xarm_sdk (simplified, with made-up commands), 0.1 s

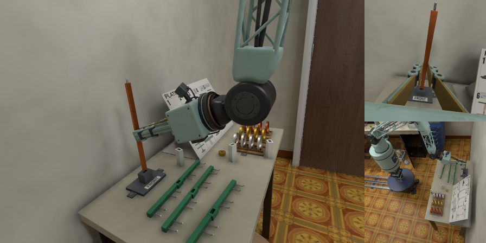R 1031 -83 189, 94 0 -34, 0 -100 0, 15. Camera 622 302 404, 53 -78 -33, -84 -53 -10
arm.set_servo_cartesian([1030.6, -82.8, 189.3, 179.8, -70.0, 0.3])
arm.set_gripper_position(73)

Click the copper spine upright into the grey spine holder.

arm.set_servo_cartesian([1030.6, -82.8, 180.3, 179.8, -70.3, 0.3])
arm.set_gripper_position(0)
